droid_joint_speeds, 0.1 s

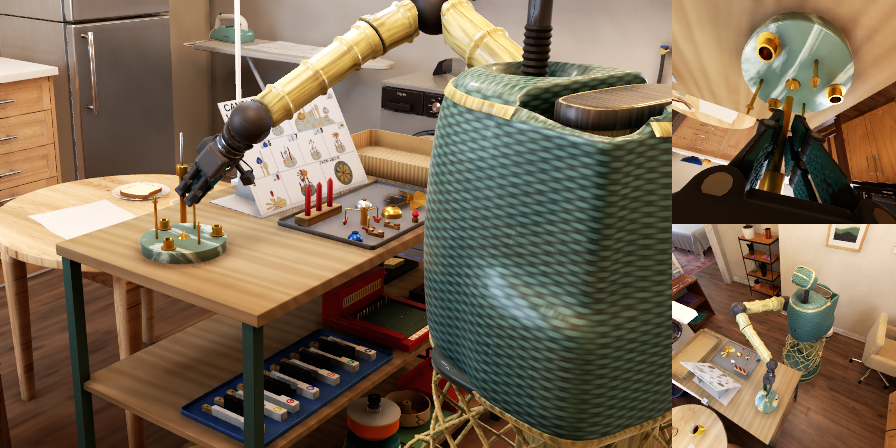R joints 115 8 61 104 62 49 -91, 766 228 136, 61 28 -74, -41 91 0, 13. Torso joints 588. Base. Camera -852 1111 708, 74 -59 -33, -62 -79 2

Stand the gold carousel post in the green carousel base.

[-0.03, -0.01, -0.02, -0.03, -0.02, -0.01, 0.01, 1.00, 0.000, 0.000, 0.000, 0.00]
